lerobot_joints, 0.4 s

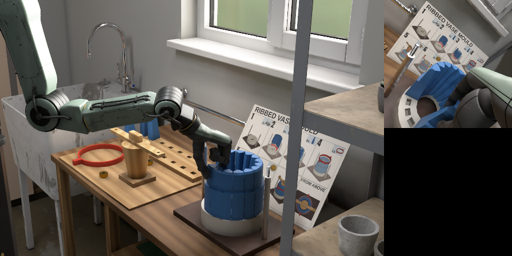R joints 65 5 98 21 -69 -40, 378 -437 195, 2 -10 -99, 89 -46 6, 13, tips 19 34 149, 21 77 150, 8 54 76, -13 52 67. Torso joints 831. Camera -701 -1155 814, 75 56 -35, 59 -80 0
{"j1.pos": 64.8, "j2.pos": 5.2, "j3.pos": 98.5, "j4.pos": 21.5, "j5.pos": -68.9, "j6.pos": -40.4, "grip.pos": 11, "thumb_x.pos": 19.4, "thumb_y.pos": 33.7, "thumb_z.pos": 148.6, "index_x.pos": 20.8, "index_y.pos": 77.0, "index_z.pos": 150.3, "middle_x.pos": 8.2, "middle_y.pos": 54.4, "middle_z.pos": 75.5, "ring_x.pos": -13.4, "ring_y.pos": 51.9, "ring_z.pos": 67.4, "t1.pos": 831.2}

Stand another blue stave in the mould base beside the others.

{"j1.pos": 64.6, "j2.pos": 5.6, "j3.pos": 102.1, "j4.pos": 20.8, "j5.pos": -72.7, "j6.pos": -38.6, "grip.pos": 20, "thumb_x.pos": 19.3, "thumb_y.pos": 26.3, "thumb_z.pos": 148.6, "index_x.pos": 19.8, "index_y.pos": 84.6, "index_z.pos": 150.3, "middle_x.pos": 8.2, "middle_y.pos": 52.9, "middle_z.pos": 79.5, "ring_x.pos": -13.4, "ring_y.pos": 50.4, "ring_z.pos": 71.9, "t1.pos": 831.2}
